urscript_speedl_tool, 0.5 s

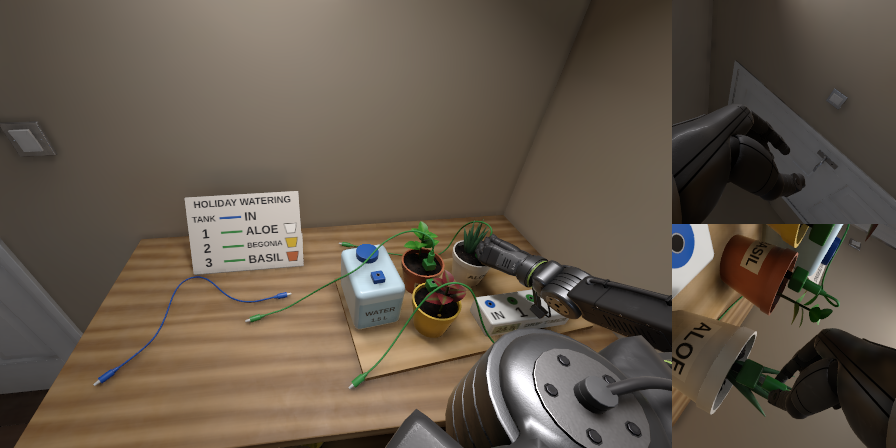R 355 478 540, 21 29 94, -97 -9 24, 1, tips 12 29 104, 13 49 105, 6 38 53, -9 36 47, -18 35 42. L -492 373 95, -58 53 62, 23 83 -50, 14, tips 13 -21 105, 13 -58 105, 6 -37 62, -8 -33 55, -18 -34 49. Base. Head -46 37. Camera 625, 0 61 79, 100 0 0

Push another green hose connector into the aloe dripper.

speedl(in_tool([0.004, -0.005, 0.003, 0.00, 0.00, 0.00]), a=5) # right
rq_move(255) # right
set_thumb([0.000, 0.000, 0.000]) # right
set_index([0.000, 0.000, 0.000]) # right
set_middle([0.000, 0.000, 0.000]) # right
set_ring([0.000, 0.000, 0.000]) # right
set_little([0.000, 0.000, 0.000]) # right
speedl(in_tool([-0.001, 0.000, 0.000, 0.00, 0.00, 0.00]), a=5) # left
rq_move(209) # left
set_thumb([0.000, 0.000, 0.000]) # left
set_index([0.000, 0.000, 0.000]) # left
set_middle([0.000, 0.000, 0.000]) # left
set_ring([0.000, 0.000, 0.000]) # left
set_little([0.000, 0.000, 0.000]) # left
set_base([0.000, 0.000, 0.000])
set_head([0.00, 0.00])
